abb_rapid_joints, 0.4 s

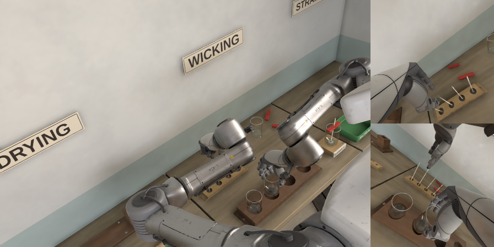R joints 61 53 -77 135 -149 90 -84, 443 -131 108, 0 0 -100, 100 0 0, 46, tips 13 17 134, 26 79 136, 6 80 135, -11 74 132. L joints 66 28 -77 109 32 -89 94, 619 -34 157, 0 -1 -100, -100 0 0, 13, tips 15 -30 134, 16 -72 136, 7 -47 81, -11 -43 72. Torso joints 778. Base. Camera -53 475 1040, 66 -40 -64, -61 -78 -14
T_ROB_R: MoveAbsJ [60.9,52.5,-77.0,135.4,-148.6,89.7,-83.9], vmax, fine, tool0;
T_ROB_R: g_MoveTo 46.0;
T_ROB_R: Set_thumb [13.1,17.3,134.1];
T_ROB_R: Set_index [25.6,78.9,135.8];
T_ROB_R: Set_middle [6.5,80.1,135.4];
T_ROB_R: Set_ring [-11.1,74.0,131.5];
T_ROB_L: MoveAbsJ [66.2,28.1,-77.2,109.2,32.0,-89.4,94.1], vmax, fine, tool0;
T_ROB_L: g_MoveTo 13.2;
T_ROB_L: Set_thumb [15.1,-29.9,134.4];
T_ROB_L: Set_index [16.4,-71.6,135.6];
T_ROB_L: Set_middle [6.8,-47.0,80.7];
T_ROB_L: Set_ring [-10.9,-43.4,71.5];
Set_torso [778.3];
Set_base [0.0,0.0,0.0];

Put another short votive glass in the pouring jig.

T_ROB_R: MoveAbsJ [59.7,52.3,-77.9,134.4,-150.4,88.6,-83.9], vmax, fine, tool0;
T_ROB_R: g_MoveTo 31.3;
T_ROB_R: Set_thumb [12.6,32.2,132.0];
T_ROB_R: Set_index [24.7,70.0,134.3];
T_ROB_R: Set_middle [6.3,74.6,134.1];
T_ROB_R: Set_ring [-11.1,74.5,131.5];
T_ROB_L: g_MoveTo 12.9;
T_ROB_L: Set_thumb [14.6,-30.7,133.5];
T_ROB_L: Set_index [15.7,-72.1,135.7];
T_ROB_L: Set_middle [6.7,-46.3,80.3];
T_ROB_L: Set_ring [-10.8,-43.4,71.6];
Set_base [-0.1,0.1,0.0];
